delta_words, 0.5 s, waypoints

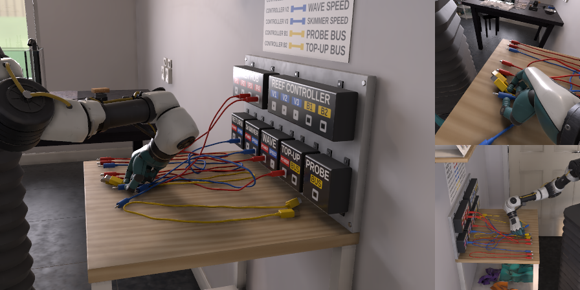R -211 374 975, -46 88 -13, -27 0 96, 5, tips 17 33 107, 19 59 107, 7 45 62, -10 43 56, -22 42 51. Base. Camera 373, 0 26 97, 100 -1 0

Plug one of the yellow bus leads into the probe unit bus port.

R right 8 up 43 away 3 tipaway 0 close 5t502516491i503485492m500500501r500500500l500500500
